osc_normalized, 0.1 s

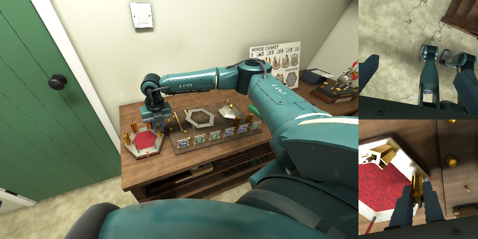R 477 -151 66, 0 0 -100, -17 -98 0, 16. L 304 263 233, 1 0 -100, 0 -100 0, 110. Base. Head -29 43. Camera 101 -41 484, 63 -36 -69, -49 -87 0

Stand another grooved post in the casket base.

[0.001, 0.000, -0.005, 0.000, 0.000, 0.000, 0.44, 0.000, 0.000, 0.000, 0.000, 0.000, 0.000, -1.00, 0.000, 0.000, 0.000, 0.000, 0.000]
